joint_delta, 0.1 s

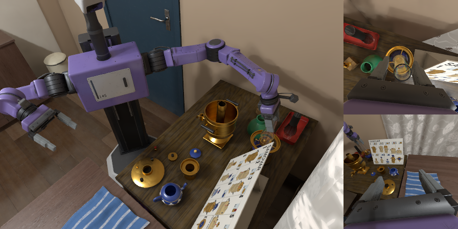R joints 132 88 78 132 -52 -59 -167, 452 -193 434, 59 64 -49, 75 -65 6, 94. L joints 122 75 61 73 -67 -92 -118, 547 618 252, 27 21 -94, 61 -79 0, 62. Torso joints 667. Base. Camera 1038 56 1024, -67 16 -73, 31 95 -7

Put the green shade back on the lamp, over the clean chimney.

R500501500501500500500500 L528516504530505459528500
